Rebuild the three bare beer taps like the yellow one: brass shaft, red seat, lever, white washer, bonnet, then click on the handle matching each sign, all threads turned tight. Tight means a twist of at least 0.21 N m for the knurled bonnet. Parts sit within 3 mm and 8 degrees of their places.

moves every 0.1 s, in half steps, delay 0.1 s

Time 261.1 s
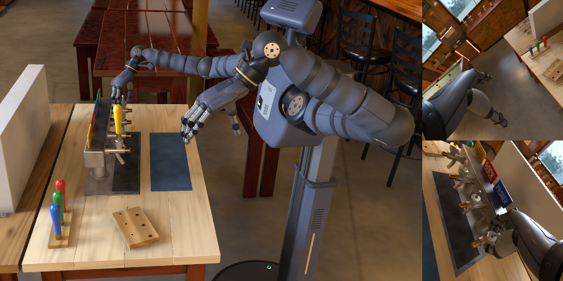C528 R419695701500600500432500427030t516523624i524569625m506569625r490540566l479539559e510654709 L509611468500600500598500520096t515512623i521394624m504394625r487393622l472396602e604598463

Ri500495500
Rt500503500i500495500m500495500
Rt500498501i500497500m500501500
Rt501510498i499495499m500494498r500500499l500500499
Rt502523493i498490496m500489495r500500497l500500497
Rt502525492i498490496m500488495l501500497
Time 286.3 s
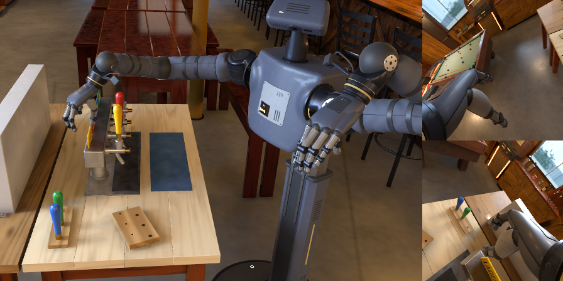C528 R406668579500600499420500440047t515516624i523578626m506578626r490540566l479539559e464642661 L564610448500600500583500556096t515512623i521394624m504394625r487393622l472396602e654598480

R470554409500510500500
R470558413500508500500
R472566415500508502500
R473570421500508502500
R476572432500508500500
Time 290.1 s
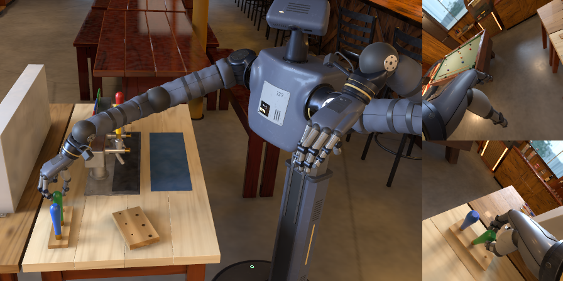C528 R393709542500600500413500451024t515527624i524566625m507566625r490540564l479539557e465655616 L564611448500600500583500556096t515512623i521394624m504394625r487393622l472396602e654598480

R500452500r500500497l501500498
R500436502m500493498r500500497l500500498
R501432506t501515496l500500498
R503430516t501517496i499492498m500492498r500500497l500500498
R505428529500498500500t502519495i499491498m500491497l500501498
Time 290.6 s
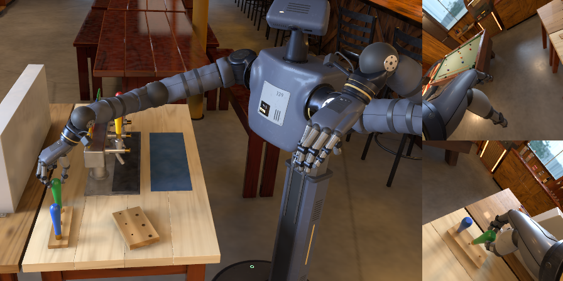C528 R393695543500600500413500451023t515527624i524566625m506565625r491540560l479539554e463651619 L564611448500600500583500556096t515512623i521394624m504394625r487393622l472396602e654598480

R508422549500496500500t502519494i499490497m500490496r500501498
R510416563500494500500l500501499e485470571
R511416571500494498500l500501499
R513418574500494498500r499501499
R513420576500494498500
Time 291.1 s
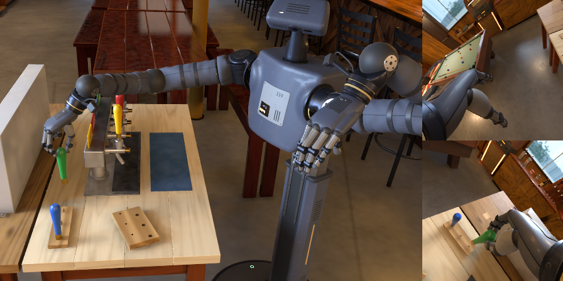C528 R395674557500600500415500448023t515527624i524566625m507565625r491541557l479541552e460644634 L564610448500600500583500556096t515512623i521394624m504394625r487393622l472396602e654598480

R513426580500494500500
R514434586r500502499l500501499
R516440592500496498500
R515446596500494498500
R515450598500494498500
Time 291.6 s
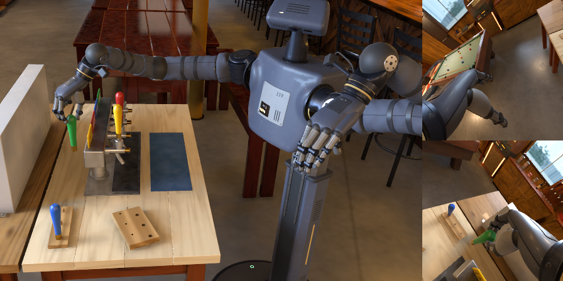C528 R399657580500600500417500444023t515527624i524566625m507565625r490543556l478542551e461638653 L564611448500600500583500556096t515512623i521394624m504394625r487393622l472396602e654598480

R515456598500494498500
R517458600500494500500e531474577
R517460602500492500500
R517462602
R517466602500494498500
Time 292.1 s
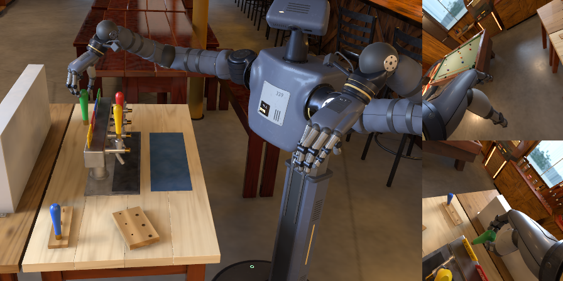C528 R403645606499600500421499439023t515527624i524566625m507565625r490543556l478542551e469633674 L564611448500600500583500556096t515512623i521394624m504394625r487393622l472396602e654598480

R517468604500494498500
R517470604500494500500
R517472604502494500500
R518474606502494498500
R518476606500494498500
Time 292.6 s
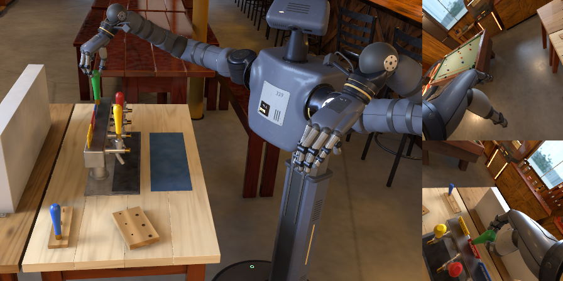C528 R408637634499600500424500435023t515527624i524566625m507565625r490543556l478542551e481627690 L564610448500600500583500556096t515512623i521394624m504394625r487393622l472396602e654598480

R516480606500492500500
R516482606500492500500
R518488606500494500500
R518494608500494500500
R518504608
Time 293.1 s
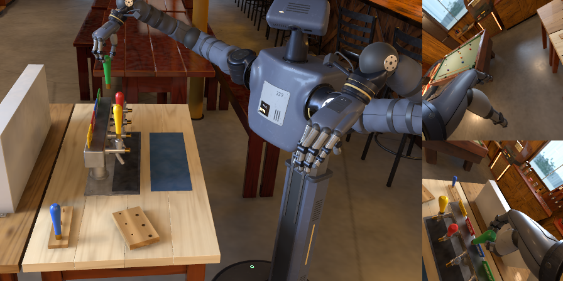C528 R413633662499600500428499430023t515527624i524566625m507565625r490543556l478542551e494621701 L564610448500600500583500556096t515512623i521394624m504394625r487393622l472396602e654598480

R516514606500496498500e540490522
R517530600502494498500e535494517
R515544596502494500500
R514552590502494500500
R513552580500494500500
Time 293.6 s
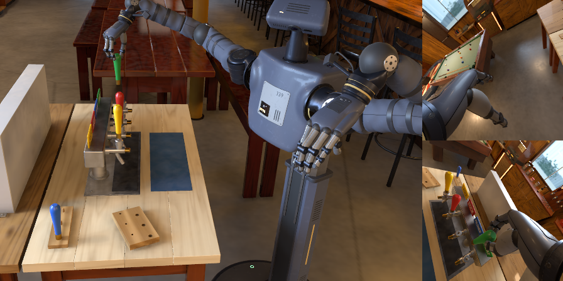C528 R417640690500600500432500427023t515527624i524566625m507565625r490543556l478542551e505618707 L564610448500600500583500556096t515512623i521394624m504394625r487393622l472396602e654598480

R511546559
R506538539
R502520518
R502506504
hold
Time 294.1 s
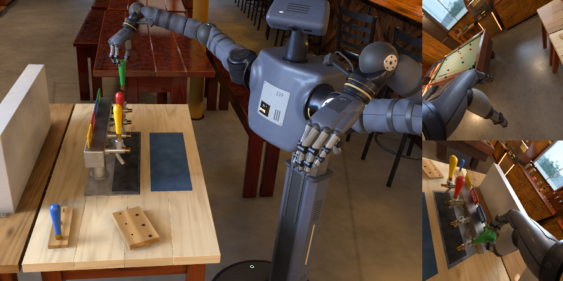C528 R419650701500600500433500425023t515527624i524566625m507565625r490543556l478542551e508617708 L564610448500600500583500556096t515512623i521394624m504394625r487393622l472396602e654598480

hold
hold
hold
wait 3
R502518500500500502500
R502536502498500504500
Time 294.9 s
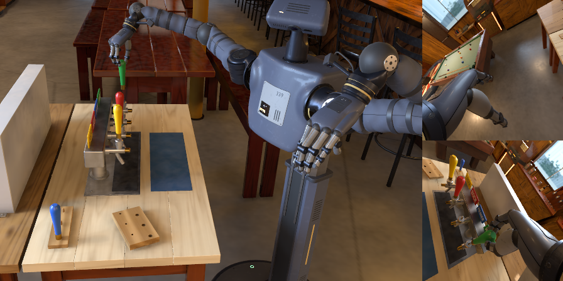C528 R419650701500600500433500426023t515527624i524566625m507565625r490543556l478542551e508617708 L564610448500600500583500556096t515512623i521394624m504394625r487393622l472396602e654598480

R502536502
R502524500
R500520500
R500518500
R500512498t503519494i498490497
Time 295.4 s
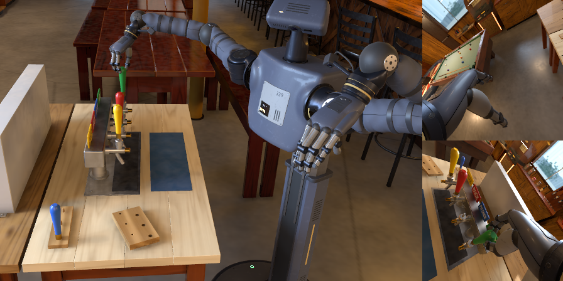C528 R419658701498600499433498426023t515527624i524566625m507565625r490543556l478542551e511618709 L564610448500600500583500556096t515512623i521394624m504394625r487393622l472396602e654598480

hold
hold
hold
R500508500t503529490i498485496m499487495l500500501
R500520500t504536485i497482493m499483492
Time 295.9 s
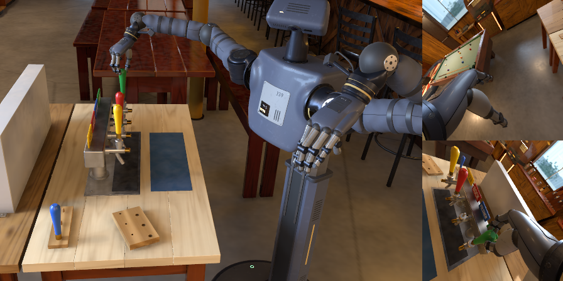C528 R419659701498600499433498426023t516527624i524566625m506565625r490543556l478542551e511618710 L564610448500600500583500556096t515512623i521394624m504394625r487393622l472396602e654598480

R500526500i497481493
R500522502t504536484i497480493m499482492
R500518502l501500500
R498518502
hold
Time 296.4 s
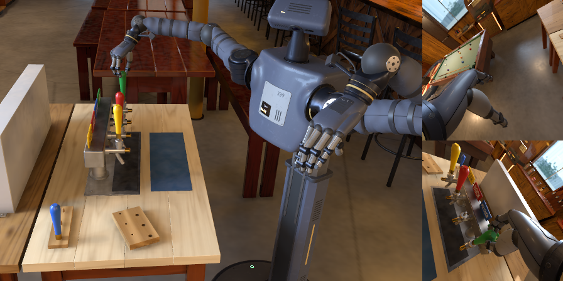C528 R419662701497600499433497426021t515529624i523566625m505565625r490543556l478542551e511618710 L565611448500600500583500556096t515512623i521394624m504394625r487393622l472396602e654598480

hold
R496524504
R495532506
R493538505i498481493
R491542505
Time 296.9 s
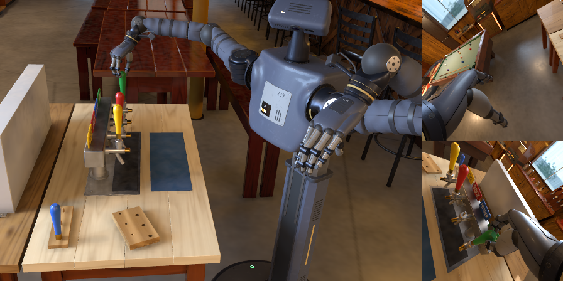C528 R419663701496600499433497426021t515529624i523566625m505565625r490543556l478542551e511618710 L565611448500600500583500556096t515512623i521394624m504394625r487393622l472396602e654598480

R491544505502498496500
hold
hold
R494528503
R496514502
R498504500
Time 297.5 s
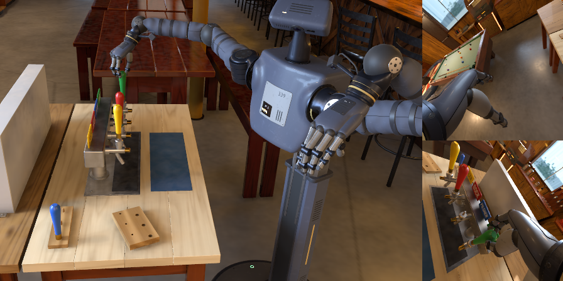C528 R419663701496600499433497426021t515529624i524565625m505564625r490543556l478542551e510618709 L566611448500600500583500556096t515512623i521394624m504394625r487393622l472396602e654598480

R500494498
R502492498
hold
hold
R502498498
hold
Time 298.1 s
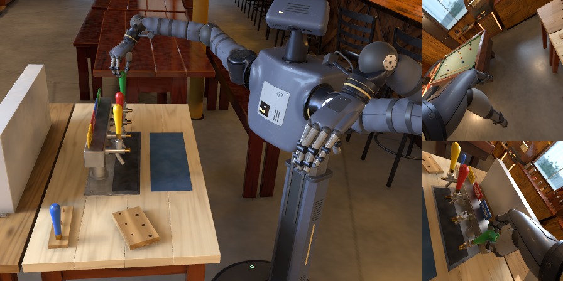C528 R419662701498600500433499425021t516528624i524565625m505564625r490543556l478542551e511618710 L564610449500600500583500556096t515512623i521394624m504394625r487393622l472396602e654598480

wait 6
Rt503535486i497483495
Rt501517495i499492498m500492497
Rt500499500i501500500m500500501
Rt500498500i500501500m500501500
R502500500t500498500i500503500m500503500
Rt500497499i500504499m500504499
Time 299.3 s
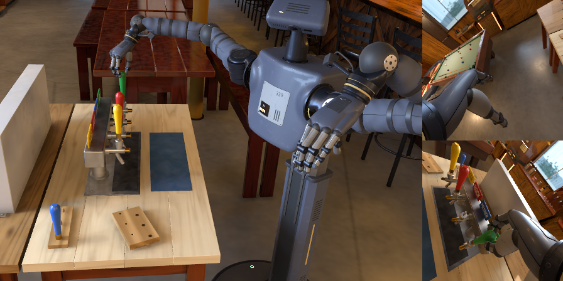C528 R419662701498600500433498425026t515525624i524567625m505566626r490543556l478542551e511618710 L564610448500600500583500556096t515512623i521394624m504394625r487393622l472396602e654598480

Rt500492500i500509500m500509500r500499502l500499502
R500500500t500490500i500509500m501511499r500497504
Rt500493501m501508500r500498506l501498505
Rt500497500r500499504l500499504
Rr500500502l500500503
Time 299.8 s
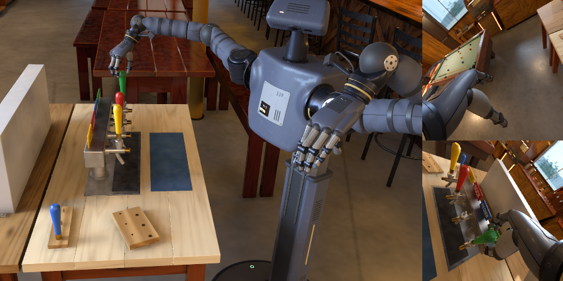C528 R419662701498600500433498425046t515516624i524577625m506578625r490540561l479540555e511618710 L564610448500600500583500556096t515512623i521394624m504394625r487393622l472396602e654598480

R500482500r500500502l500500502
R500456498r500500502
R496448474r500500502l500500502
R492458437r500500502l500500501
R488472409500502500500r500500502
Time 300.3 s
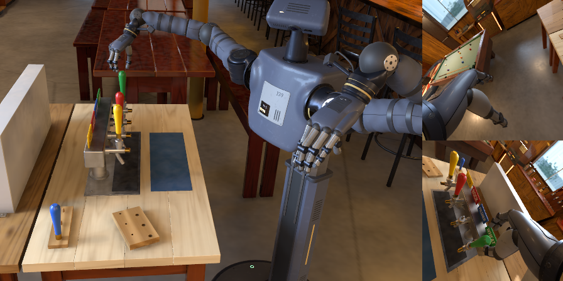C528 R419654698498600500433498425046t515516624i524577625m506578625r490540564l478540558e510617709 L564610449500600500583500556096t515512623i521394624m504394625r487393622l472396602e654598480

R487484396r500500502l501499501
R486494392
R486500392
R486506392
R486512392500502500500
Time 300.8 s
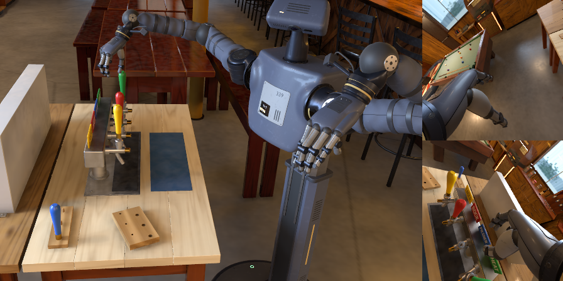C528 R415651670498600500433499426046t515516624i524577625m506578625r490540566l479539559e506617708 L564610448500600500583500556096t515512623i521394624m504394625r487393622l472396602e654598480

R486514392
R486516392
R488518394
R486520394500502500500
R486522394
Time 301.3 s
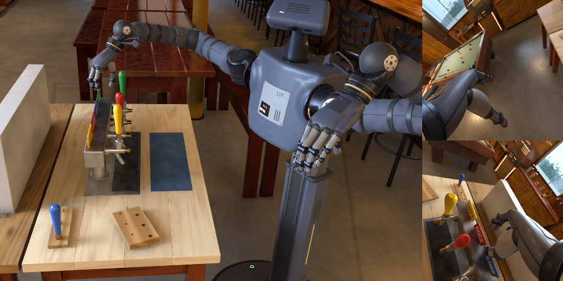C528 R411656642498600500432499427046t515516624i524577625m506578625r490540566l479539559e495622702 L564610448500600500583500556096t515512623i521394624m504394625r487393622l472396602e654598480

R486524394
R486524394498502500500
R488524394
R488524394
R487524396500502500500e448524433
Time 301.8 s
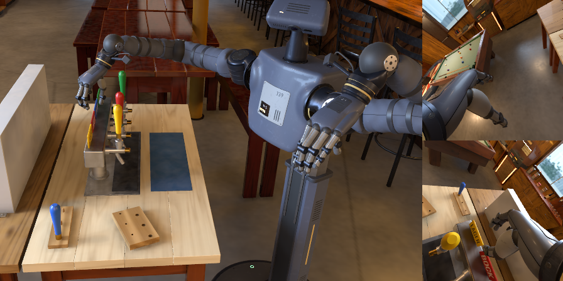C528 R408662613499600500431499428046t515516624i524577625m506578625r490540566l479539559e480631689 L564610448500600500583500556096t515512623i521394624m504394625r487393622l472396602e654598480

R485526396e452518431
R485528396e455518426
R487528396e459526420
R487530396500502500500e464524416
R487532396
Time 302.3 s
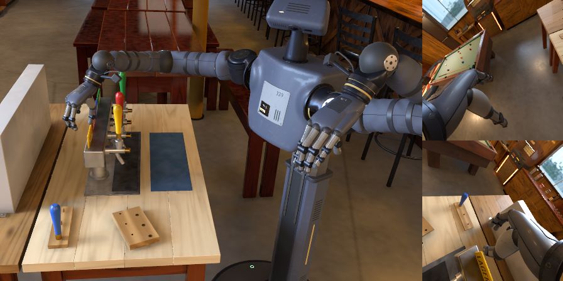C528 R404669585500600500430500428046t515516624i524577625m506578625r490540566l479539559e467637669 L564610448500600500583500556096t515512623i521394624m504394625r487393622l472396602e654598480

R487532396
R487532396500502502500
R487534398
R487538400
R487542400
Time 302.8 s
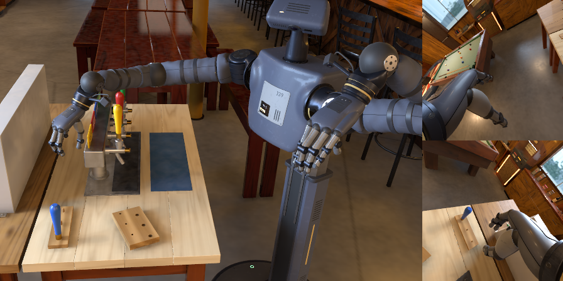C528 R400678558500600500429500430046t515516624i524577625m506578625r490540566l479539559e460642645 L564610448500600500583500556096t515512623i521394624m504394625r487393622l472396602e654598480

R487546402500502500500
R487550404
R488552411
R490552417
R492548435
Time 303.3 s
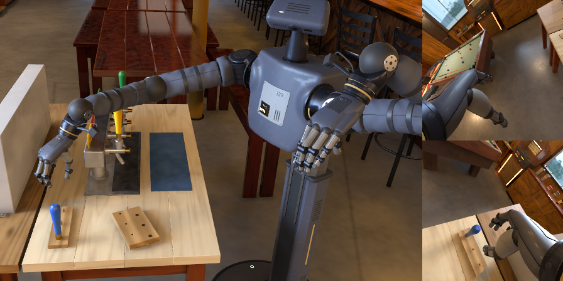C528 R397691533500600501428501430046t515516624i524577625m506578625r490540566l479539559e462645616 L564611448500600500583500556096t515512623i521394624m504394625r487393622l472396602e654598480

R494544457
R494530479
hold
R498502502
hold
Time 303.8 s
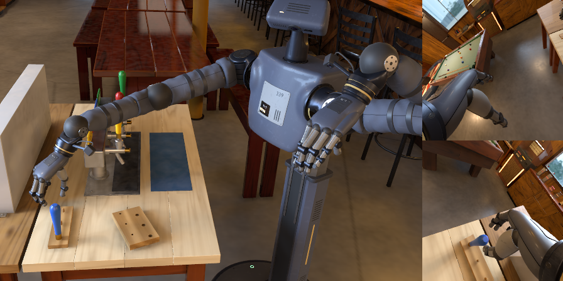C528 R396699524500600500428500430046t515516624i524577625m506578625r490540566l479539559e467645600 L564611448500600500583500556096t515512623i521394624m504394625r487393622l472396602e654598480

hold
hold
hold
hold
R500502502t500501500i499499500m500499500
R500520502t500503500i499498500m500498500
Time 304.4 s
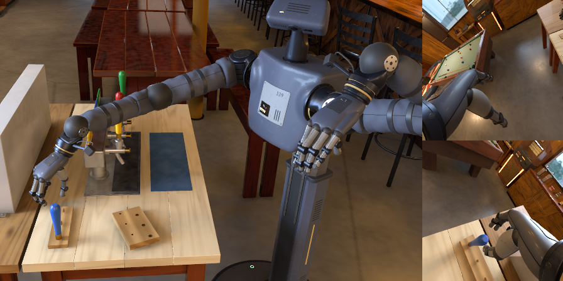C528 R396699525500600500428500430046t515516624i524577625m506578625r490540566l479539559e467645600 L564611448500600500583500556096t515512623i521394624m504394625r487393622l472396602e654598480

R502538500t500509499i499496500m500495499r500500498l500500498
R502548500t500504500i500498500m500498500r500500499l500499500
R500542500t500498500i500501500m500501500r500500501l500500501
R500524500r500500501
R500508500m500501500
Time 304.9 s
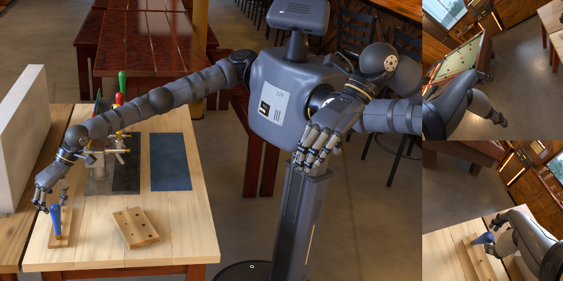C528 R396708525500600500428500430039t515521624i523575625m506575625r490540565l479539559e469648597 L564611448500600500583500556096t515512623i521394624m504394625r487393622l472396602e654598480

hold
hold
Rt500504500i500496500m500496500
Rt500505500i500495500m500495500
hold
